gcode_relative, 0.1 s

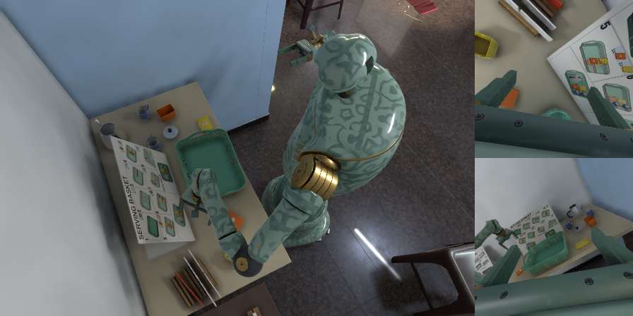R 270 -371 331, 73 68 -7, 62 -71 -34, 110. L 387 380 194, 10 37 -92, 99 -6 9, 110. Base. Camera 134 611 1310, 15 -41 -90, -94 -35 0

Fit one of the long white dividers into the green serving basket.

T2 G91 G1 X1.5 Y9.2 Z4.7 A2.9 B0.8 C-3.2 S110.0
